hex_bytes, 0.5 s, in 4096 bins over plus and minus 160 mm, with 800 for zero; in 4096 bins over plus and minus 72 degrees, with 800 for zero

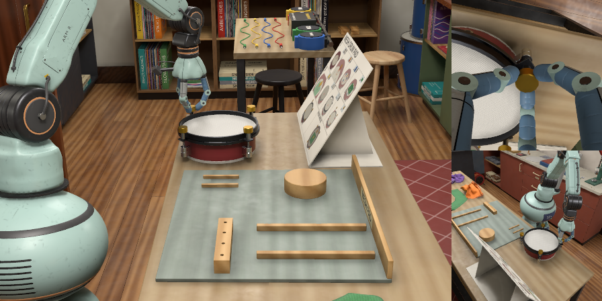R -115 586 1769, 1 100 1, 35 -2 94, 19, tips 0 -18 145, 16 7 145, -15 10 145. Base. Camera 1538, -1 38 93, 100 3 0

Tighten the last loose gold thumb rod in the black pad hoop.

8008047F5806800E84F85800800800800800800800800800800800800
